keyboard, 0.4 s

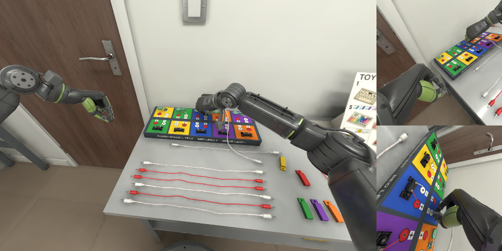R 85 406 537, 21 82 53, -94 1 35, 0, tips 15 37 124, 16 56 125, 7 45 63, -10 43 56, -21 41 51. L -283 322 394, 36 92 -13, -38 1 -93, 0, tips 14 -41 123, 18 -52 125, 6 -44 68, -10 -42 60, -21 -40 55. Base. Head 6 42. Camera 466, 0 67 74, 100 0 0

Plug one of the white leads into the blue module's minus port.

R> f1 e4
